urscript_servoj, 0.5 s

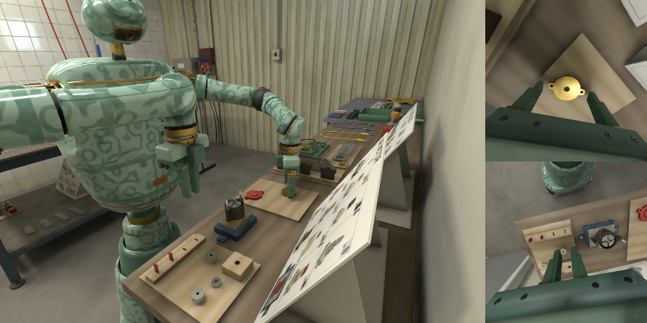R joints 101 34 -91 113 -121 108 45, 426 -112 167, 0 1 -100, 0 100 1, 18. L joints 81 42 -87 90 108 -99 -70, 517 235 38, 0 0 -100, 51 -86 0, 85. Torso joints 328. Base. Camera 811 -444 433, -53 76 -38, 83 56 -5
servoj([1.7677, 0.5883, -1.5942, 1.9676, -2.1188, 1.8858, 0.7800]) # right
rq_move(214) # right
servoj([1.4160, 0.7360, -1.5117, 1.5766, 1.8907, -1.7344, -1.2205]) # left
rq_move(59) # left
set_torso([0.328])
set_base([0.000, 0.000, 0.0000])

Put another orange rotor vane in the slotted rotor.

servoj([1.6308, 0.8218, -1.6889, 2.0688, -2.2307, 1.7414, 0.7271]) # right
